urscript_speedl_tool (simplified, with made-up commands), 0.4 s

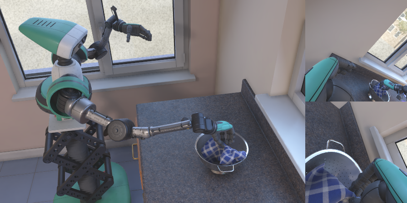R 239 982 980, 33 94 -12, 65 -14 74, 3, tips 10 25 123, 21 42 123, 3 44 124, -12 47 122, -28 49 109. L -124 727 1509, 27 26 -93, -96 3 -27, 96, tips 15 12 123, 21 -106 124, 4 -106 125, -13 -107 122, -28 -104 102. Camera 1114, -4 60 80, 100 7 0

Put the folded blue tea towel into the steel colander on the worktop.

right: speedl(in_tool([0.034, -0.019, 0.087, 0.04, -0.02, -0.02]), a=5)
right: rq_move(255)
right: set_thumb([0.000, 0.000, 0.000])
right: set_index([0.000, 0.000, 0.000])
right: set_middle([0.000, 0.000, 0.000])
right: set_ring([0.000, 0.000, 0.000])
right: set_little([0.000, 0.000, 0.000])
left: speedl(in_tool([0.000, 0.000, 0.000, 0.00, 0.00, 0.00]), a=5)
left: rq_move(0)
left: set_thumb([0.000, 0.000, 0.000])
left: set_index([0.000, 0.000, 0.000])
left: set_middle([0.000, 0.000, 0.000])
left: set_ring([0.000, 0.000, 0.000])
left: set_little([0.000, 0.000, 0.000])
